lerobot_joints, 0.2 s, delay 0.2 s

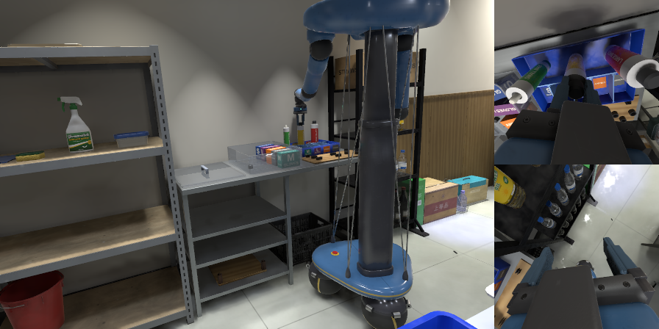R joints 30 0 127 0 -103 0, 428 -420 1056, 37 -21 -90, -50 -87 0, 94. L joints -3 49 45 0 -94 0, 696 179 1015, 2 0 -100, -6 -100 0, 29. Torso joints 789. Base. Camera -1512 728 1234, 97 -5 -22, -7 -99 -7
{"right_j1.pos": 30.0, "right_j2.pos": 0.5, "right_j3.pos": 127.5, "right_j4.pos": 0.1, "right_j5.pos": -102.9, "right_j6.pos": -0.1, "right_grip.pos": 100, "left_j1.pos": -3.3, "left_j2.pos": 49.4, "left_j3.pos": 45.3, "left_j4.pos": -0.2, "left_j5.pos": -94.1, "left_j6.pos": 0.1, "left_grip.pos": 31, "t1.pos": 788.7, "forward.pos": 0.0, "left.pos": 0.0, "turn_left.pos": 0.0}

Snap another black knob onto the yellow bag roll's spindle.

{"right_j1.pos": 30.2, "right_j2.pos": 0.5, "right_j3.pos": 127.9, "right_j4.pos": 0.2, "right_j5.pos": -103.3, "right_j6.pos": -0.3, "right_grip.pos": 100, "left_j1.pos": -3.4, "left_j2.pos": 47.8, "left_j3.pos": 49.6, "left_j4.pos": -0.2, "left_j5.pos": -97.3, "left_j6.pos": 0.1, "left_grip.pos": 0, "t1.pos": 787.6, "forward.pos": 0.4, "left.pos": 0.0, "turn_left.pos": 0.0}
